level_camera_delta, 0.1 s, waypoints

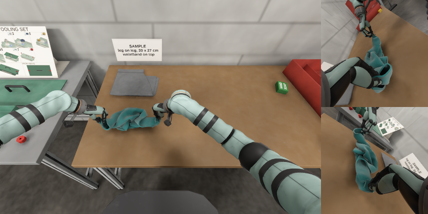R -7 577 401, 0 100 0, -77 0 64, 0, tips 12 37 104, 17 37 103, 3 44 105. L -278 577 383, 0 100 0, -90 0 -43, 0, tips 14 -31 105, 18 -42 105, 3 -42 103. Base. Head 0 49. Camera 1467, 0 78 63, 100 0 0

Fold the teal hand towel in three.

R510480500500500500500t508535476i498481488m501486492 L500480500500500500501t505459474i496528483m501510494 B500500500 E501500
